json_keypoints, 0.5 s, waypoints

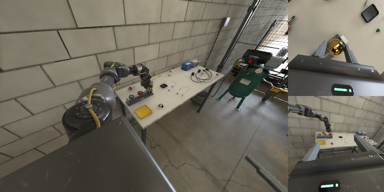R 413 -43 407, 31 95 -7, 88 -26 40, 110. L 589 680 87, 40 31 -86, 63 -78 1, 54. Camera 98 69 661, 44 61 -66, 81 -58 0
{"right": {"points": [375.5, -157.1, 415.1, 355.9, -26.5, 380.7, 470.1, -60.4, 432.8]}, "left": {"points": [540.6, 643.2, 190.9, 611.8, 651.3, 87.8, 565.4, 709.3, 87.0]}}

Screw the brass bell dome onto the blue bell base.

{"right": {"points": [376.8, -156.9, 414.6, 357.3, -26.3, 380.2, 471.5, -60.2, 432.2]}, "left": {"points": [531.8, 699.1, 190.8, 577.4, 646.5, 87.0, 600.2, 712.1, 87.0]}}
